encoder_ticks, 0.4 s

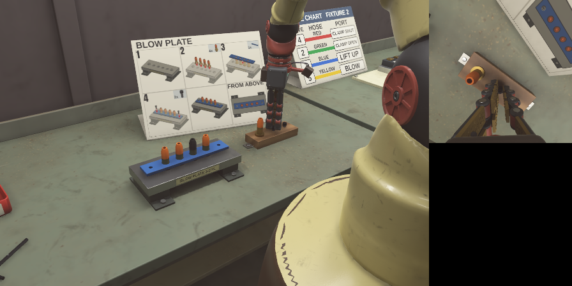R joints 50 39 32 67 0 41 -69, 466 -521 914, 0 -1 -100, 33 -95 1, 8. Torso joints 337. Base. Camera 34 384 1392, 51 -71 -49, -81 -58 0
2617,2491,2415,2811,2043,2515,1265,8,337,0,0,2048

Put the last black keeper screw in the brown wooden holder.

2617,2492,2416,2811,2043,2514,1266,20,337,0,0,2048
